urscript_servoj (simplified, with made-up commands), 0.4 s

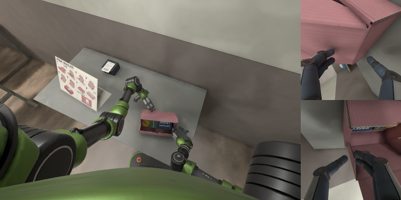R joints -62 -39 109 -65 -85 2, 333 -154 144, 84 20 -50, -19 98 7, 16, tips 0 -16 145, 12 16 146, -12 18 148. L joints -6 22 54 30 -79 -151, 482 26 111, -61 -64 -47, 61 0 -80, 78, tips 0 48 146, 12 -47 146, -12 -47 146. Torso joints 784. Base. Camera 97 5 970, 46 4 -89, 9 -100 0
right: servoj([-1.0818, -0.6774, 1.9084, -1.1349, -1.4842, 0.0341])
right: rq_move(224)
right: set_thumb([0.000, -0.016, 0.145])
right: set_index([0.012, 0.016, 0.146])
right: set_middle([-0.012, 0.018, 0.148])
left: servoj([-0.1049, 0.3805, 0.9441, 0.5281, -1.3844, -2.6398])
left: rq_move(97)
left: set_thumb([0.000, 0.048, 0.146])
left: set_index([0.012, -0.047, 0.146])
left: set_middle([-0.012, -0.047, 0.146])
set_torso([0.784])
set_base([0.000, 0.000, 0.0000])

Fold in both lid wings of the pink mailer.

right: servoj([-0.8290, -0.8647, 2.1920, -1.0567, -1.0491, -0.5935])
right: rq_move(223)
right: set_thumb([0.000, -0.016, 0.146])
right: set_index([0.012, 0.017, 0.146])
right: set_middle([-0.012, 0.016, 0.146])
left: servoj([-0.0968, 0.3459, 0.9950, 0.5326, -1.3721, -2.6373])
left: set_thumb([0.000, 0.048, 0.145])
set_base([0.000, 0.000, -0.0002])
